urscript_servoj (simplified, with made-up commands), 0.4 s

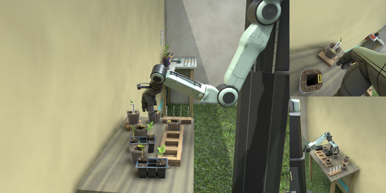R joints 58 16 100 -37 -102 62, 259 -506 153, 0 0 -100, -68 -73 0, 101, tips 20 -4 148, 31 116 150, 8 116 150, -14 49 79. Torso joints 708. Base. Camera 1457 215 633, -82 -51 -27, -52 85 -3
servoj([1.0158, 0.2872, 1.7463, -0.6414, -1.7885, 1.0862])
rq_move(31)
set_thumb([0.020, -0.004, 0.148])
set_index([0.031, 0.116, 0.150])
set_middle([0.008, 0.116, 0.150])
set_ring([-0.014, 0.049, 0.079])
set_torso([0.708])
set_base([0.000, 0.000, 0.0000])

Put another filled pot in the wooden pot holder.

servoj([0.9736, 0.4269, 1.4601, -0.6620, -1.7637, 1.3045])
rq_move(30)
set_base([0.000, 0.000, 0.0003])
